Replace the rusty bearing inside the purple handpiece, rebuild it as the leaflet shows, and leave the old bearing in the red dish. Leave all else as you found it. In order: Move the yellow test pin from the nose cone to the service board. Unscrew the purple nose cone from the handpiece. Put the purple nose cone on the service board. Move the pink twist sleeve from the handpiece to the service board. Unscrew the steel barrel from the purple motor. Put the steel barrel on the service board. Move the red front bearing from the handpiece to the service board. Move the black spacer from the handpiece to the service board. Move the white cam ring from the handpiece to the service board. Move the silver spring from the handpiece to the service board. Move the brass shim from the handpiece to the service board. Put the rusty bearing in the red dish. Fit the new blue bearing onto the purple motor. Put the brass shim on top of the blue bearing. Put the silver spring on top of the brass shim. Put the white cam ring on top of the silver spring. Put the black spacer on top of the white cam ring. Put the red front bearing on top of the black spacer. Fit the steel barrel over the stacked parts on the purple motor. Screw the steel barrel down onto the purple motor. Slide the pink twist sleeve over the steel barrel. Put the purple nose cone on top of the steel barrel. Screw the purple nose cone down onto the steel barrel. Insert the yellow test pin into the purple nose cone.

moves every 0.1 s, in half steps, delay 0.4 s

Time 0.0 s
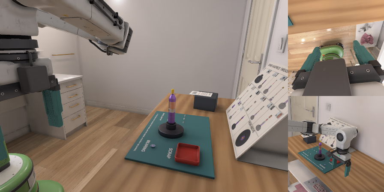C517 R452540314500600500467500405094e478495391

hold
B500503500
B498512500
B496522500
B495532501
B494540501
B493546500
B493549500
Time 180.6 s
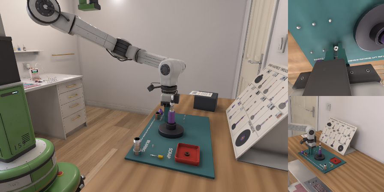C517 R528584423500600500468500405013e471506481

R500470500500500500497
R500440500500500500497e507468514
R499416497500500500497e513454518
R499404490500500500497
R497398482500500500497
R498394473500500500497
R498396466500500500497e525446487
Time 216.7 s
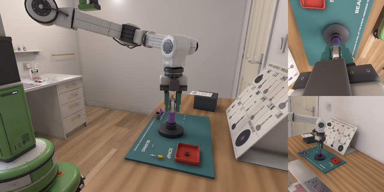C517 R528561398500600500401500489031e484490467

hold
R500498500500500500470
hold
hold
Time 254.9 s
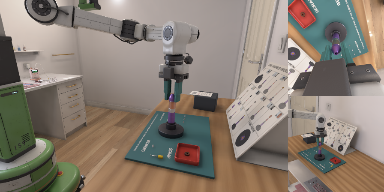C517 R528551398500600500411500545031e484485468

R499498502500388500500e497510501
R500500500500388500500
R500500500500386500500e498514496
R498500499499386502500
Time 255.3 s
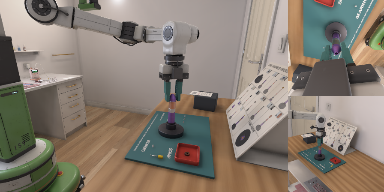C517 R527551398500600500407500464031e484487468

R500498500500386500500e497514498
R500500500500386500500
R498498499500386500500e497512498
R500498500500386500500
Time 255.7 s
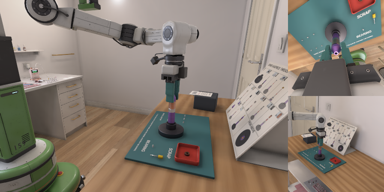C517 R527551398500600500464500407031e483491468

R500500500500388500500
R500502500500388500500e495518497
R498498499500386500500
R498498499500386500500
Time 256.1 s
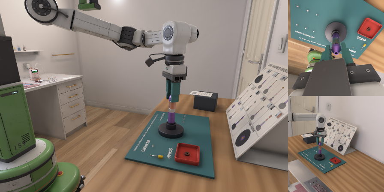C517 R527551398500600500544500410031e482494467

R500500500498386499500e493522496
R500500500500386500500
R500498500500394500500e496514495
R498500499500434500500
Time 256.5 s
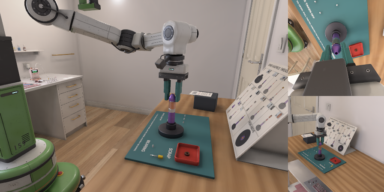C517 R527551398500600500596500472031e481498466

R499500502500474500500
R500500500500496500500
hold
R500498500500502500470
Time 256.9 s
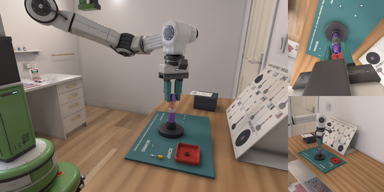C517 R527551397500600500592500540031e480501465

hold
hold
hold
hold
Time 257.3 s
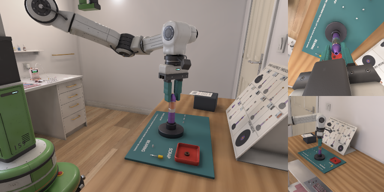C517 R527551398500600500591500542031e480502465

hold
R500500500500506500500
R500500500500546500500
R500500500501588498500
R500500500501608498500e506478509
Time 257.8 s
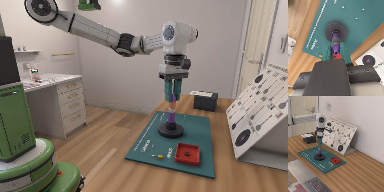C517 R527551398500600500591500542025e480501465

R500500500500612500500
R500500500500614500500e506476509
R499500502501614498500
R500500500500614500500
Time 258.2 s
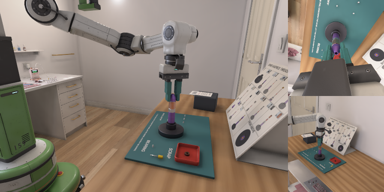C517 R527551398500600500600500501025e481499466

R500500500500614500500e504480505
R500500500500614500500
R500500500500614500500
R500500500501614498500e505482503
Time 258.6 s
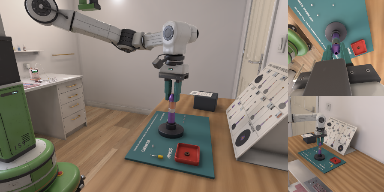C517 R527551398500600500568500427025e482495467

R500500500501614498500
R502500501500614500500
R502500501500614500500e503484502
R500500500500614500500
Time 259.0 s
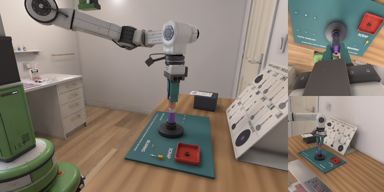C517 R528551398500600500492500400025e483491467

R500500500500614500500
R500500500500614500500e502484504
R500500500501614498500
R500500500501614498500
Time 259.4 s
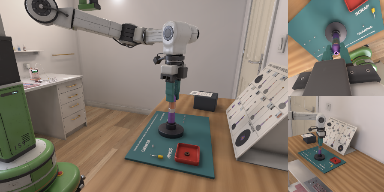C517 R528551398500600500421500439025e484488468

R500500500500612500500e503488499
R500500500500612500500
R500500500501614498500
R500500500501614498500e502490501
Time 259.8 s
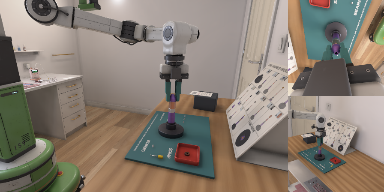C517 R528551398500600500402500518025e484485468

R500500500500614500500
R500500500500614500500e502488501
R500500500500614500500
R500500500500614500500
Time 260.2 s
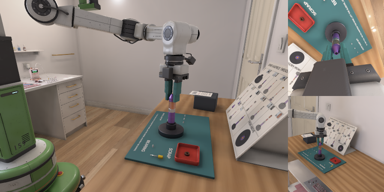C517 R527551398500600500447500585025e485483468

R500500500500606500500e501490503
R498500499500568500500
R498500499500526500500
hold
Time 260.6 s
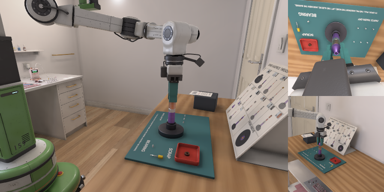C517 R528551398500600500526500596025e485481468

R500500500
R500500500500500500510
R500500500500500500506
hold
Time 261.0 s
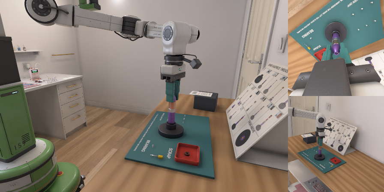C517 R527551398500600500562500578025e486480468

hold
R500500500500492500500
R500500500500456500500
R500498500500418500500
R500498500500398500500e497508501
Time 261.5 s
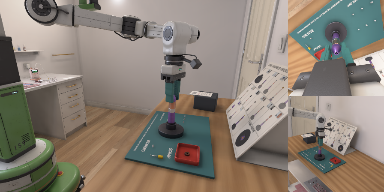C517 R527551398500600500563500578035e486480468

R500498500498392499500
R500500500500392500500e499502502
R499500502500392500500
R500498500500394500500
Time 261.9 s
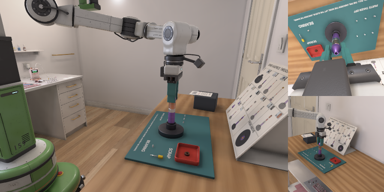C517 R528551397500600500508500600031e485482468

R500498500500394500500e498508499
R498500499500392500500
R500500500500392500500
R500500500500392500500e499510497
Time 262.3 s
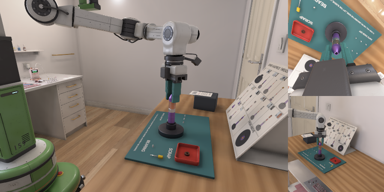C517 R528551398500600500443501582031e485484468

R500498500500400500500
R500498500500436500500
hold
hold
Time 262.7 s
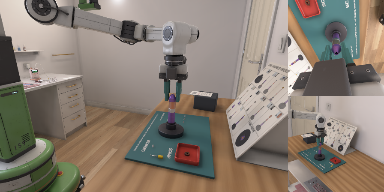C517 R528551398500600500402500517031e484486468

hold
R497500501500500500469
hold
R500500500
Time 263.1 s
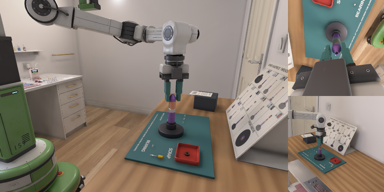C517 R528551398500600500401500489031e484487468

hold
hold
hold
hold
hold
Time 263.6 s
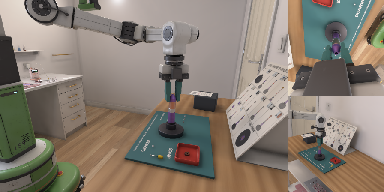C517 R528551398500600500401500489026e484487468

R500500500500546500500e502490501
R500500500500594500500
R500502500500614500500
R498502499500614500500e503488499
R498502499500614500500
R498502499500610500500
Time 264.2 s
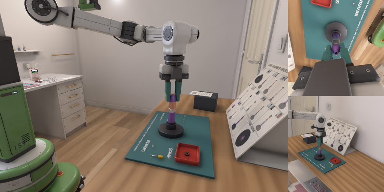C517 R528551398500600500401500511025e484485468

R498502499500596500500e502490501
R498502499500578500500
R498502499500566500500
R498502499500558500500
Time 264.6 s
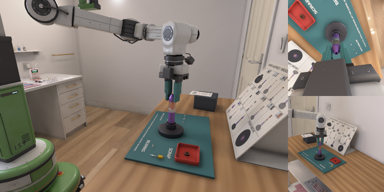C517 R528551398500600500449500586025e485483468

R498502499500550500500
R500502500500542500500
R500502500500526500500
hold
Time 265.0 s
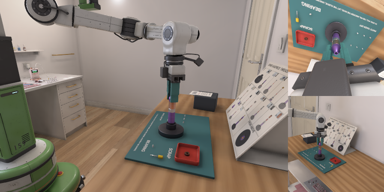C517 R527551398500600500492500600026e485482468

hold
R498502499500502500512
hold
hold
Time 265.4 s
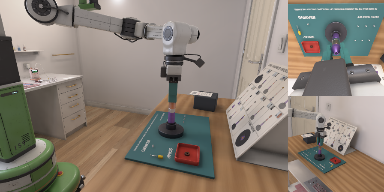C517 R528551398500600500516500599025e485482468

hold
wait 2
R500498500
hold
hold
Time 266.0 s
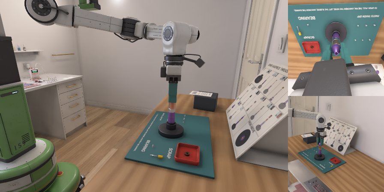C517 R527552397500600500517500599035e485482468

hold
R500472500500462500485e501480506
R500442500500422500500
R496420495500404500500
R494420484500402500500e507464493
R483448453500402500500e512474470
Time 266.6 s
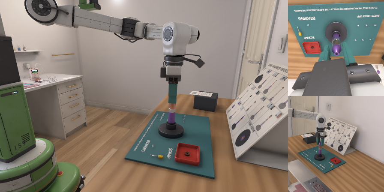C517 R527550397500600500507500600037e485481468

R471484422500404500500e516492446
R465510406500404500500
R464520408500402500500
R465532411499402502500
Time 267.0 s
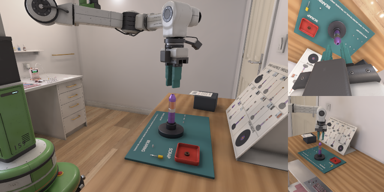C517 R526535393501600500440501580022e487474466

R469544416500402500500e504530427
R473554423500402500500e500530433
R476560434500402500500e496534440
R483560453498402499500e493540455
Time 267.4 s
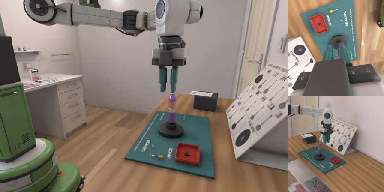C517 R519539374500600500403500522022e489478451

R489556469498402499500e491538473
R494554484498402499500e490538486
R497556493500408500500e489538488
R499554497500428500500e489536491
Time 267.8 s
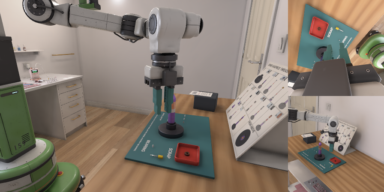C517 R514551360500600500412501453022e489485438

R499546497498450499500e491530496
R500528500498474499500e494516501
hold
hold
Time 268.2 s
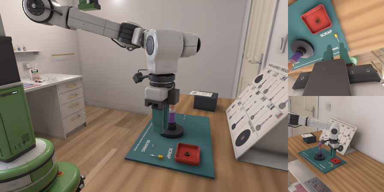C517 R513563358500600500457501409022e487493435

hold
hold
hold
R500498500
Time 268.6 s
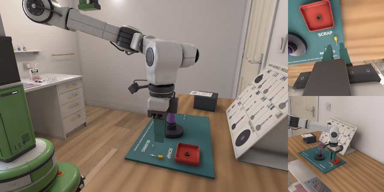C517 R513567358501600500468500405022e486495435

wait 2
R500498500
hold
R500502500
R501522498
R503544499
R506556499
R506558499
R504552498500500500500
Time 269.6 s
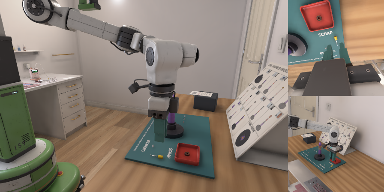C517 R513568357501600500468500405022e486496435

R500542500
R500526500
R500516500
R500508500
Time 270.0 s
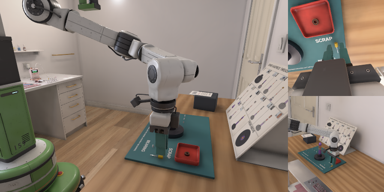C517 R514580357500600500468500405022e483502431

hold
hold
R500502500500500500478
hold
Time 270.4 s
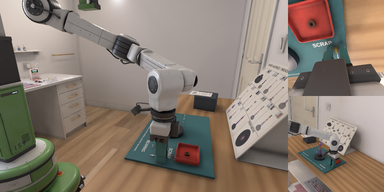C517 R514584357500600500468500405022e482504431

hold
hold
hold
hold
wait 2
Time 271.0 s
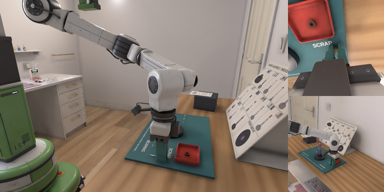C517 R514584357500600500468500405009e482504430

R499474502e509482508
R500444504499500497500
R507420514495500485500
R513416525489500469500
R520414536485500453500e514454597
R523416546480500442500e507452604
